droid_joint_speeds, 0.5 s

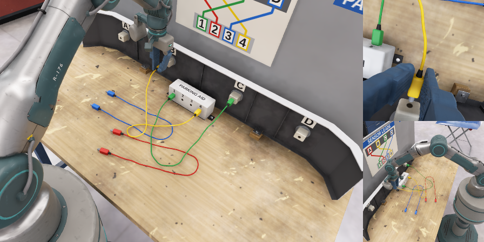R joints -16 54 72 0 54 17, 689 188 939, 1 0 -100, 2 100 0, 15. Torso joints 243. Base. Camera 27 -359 1594, 57 35 -75, 60 -80 9

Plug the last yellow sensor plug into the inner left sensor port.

[0.01, 0.03, -0.07, 0.00, 0.04, -0.01, 1.00, 0.000, 0.000, 0.000, 0.000]
